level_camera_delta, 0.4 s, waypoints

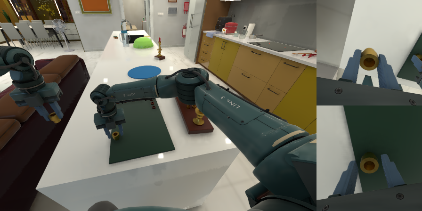R -193 447 364, 0 100 0, 94 0 33, 42. L -387 316 341, 0 100 0, 95 0 31, 29. Base. Head -22 38. Camera 489, 0 62 79, 100 0 0

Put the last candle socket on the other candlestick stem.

R500507500500500500500 L500499500500500500471 B500500500
